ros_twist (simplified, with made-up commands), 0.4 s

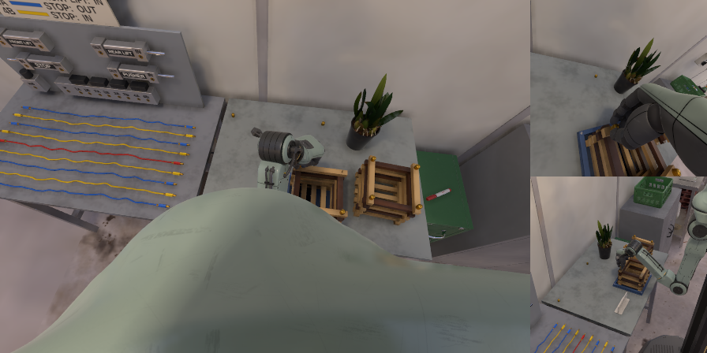R 454 -198 178, -1 0 -100, 44 -90 0, 3, tips 19 45 148, 31 69 151, 8 65 149, -14 52 67. Base. Camera 91 -12 878, 43 -8 -90, -19 -98 0

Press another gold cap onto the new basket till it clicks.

twist: {linear: {x: 0.000, y: 0.000, z: -0.007}, angular: {x: 0.00, y: 0.00, z: 0.00}}
gripper: {position: 0.000}
thumb: {thumb_x: -0.001, thumb_y: -0.009, thumb_z: 0.002}
index: {index_x: 0.000, index_y: 0.004, index_z: 0.000}
middle: {middle_x: 0.003, middle_y: 0.004, middle_z: 0.003}
ring: {ring_x: 0.000, ring_y: 0.000, ring_z: 0.000}
cmd_vel: {linear: {x: 0.000, y: 0.000}, angular: {z: 0.000}}
